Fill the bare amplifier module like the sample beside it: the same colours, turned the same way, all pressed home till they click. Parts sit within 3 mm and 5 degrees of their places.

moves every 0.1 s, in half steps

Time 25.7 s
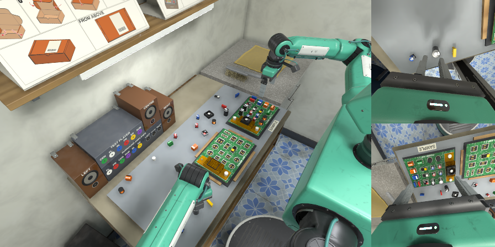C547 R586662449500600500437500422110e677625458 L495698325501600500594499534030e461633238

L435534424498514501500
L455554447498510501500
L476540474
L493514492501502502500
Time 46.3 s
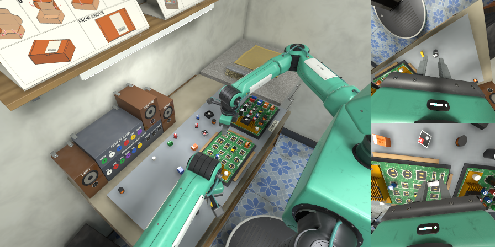C547 R538699416500600501544499590031e616631467 L504679323501600499402500482029e460626241

R502518405498552501500
R502534435498536501500
R502524467498520501500
R503508489
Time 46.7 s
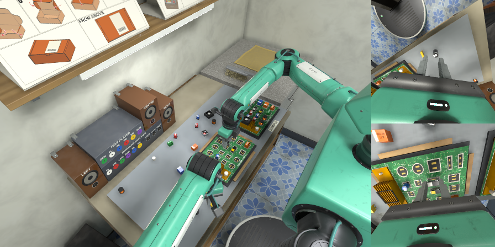C547 R538704404500600500563500578031e607635464 L504679323501600499402501482029e460626241

hold
hold
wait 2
R501498502
hold
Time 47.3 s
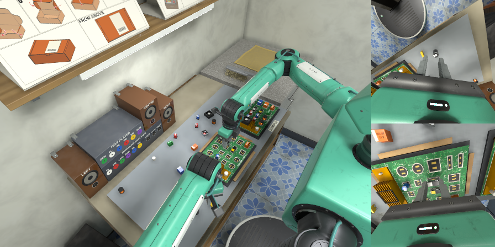C547 R538704404500600500563500578031e607636464 L504679323501600499402501482029e460626241

R503498501
hold
hold
R504504500
R506508499501498497500
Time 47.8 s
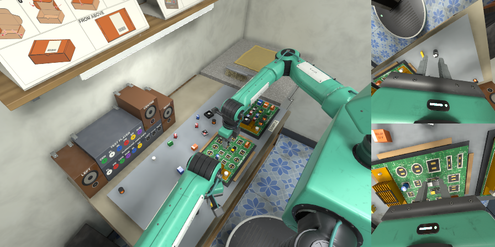C547 R538705404500600500563500578031e608636465 L504679323501600499402501482029e460626241

R506510499
R504508500500500500500
R504508500
R502512499
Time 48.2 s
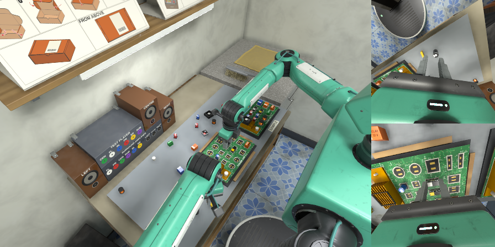C547 R539707404501600500563499578031e608637464 L504679323501600499402501482029e460626241

R502524499
R503532501
R503536501e494510497
R503532501e494510497
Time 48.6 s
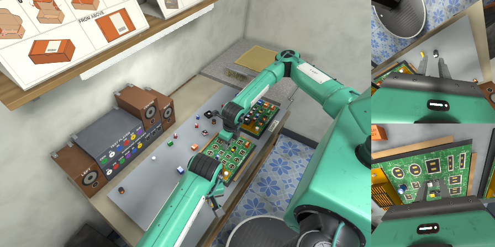C547 R539708404500600501563500578031e607637464 L505679322500600500402500482029e460625241

R503516501
R503504501
R503500501
hold
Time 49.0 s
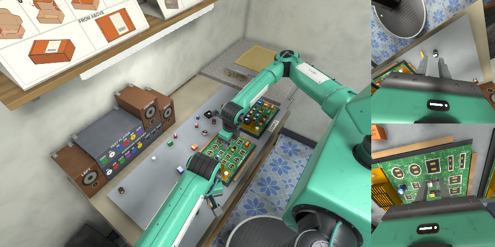C547 R539708404501600500563500578031e607637464 L504679323501600499402501482029e460626241

hold
hold
R503500501500500500511
hold
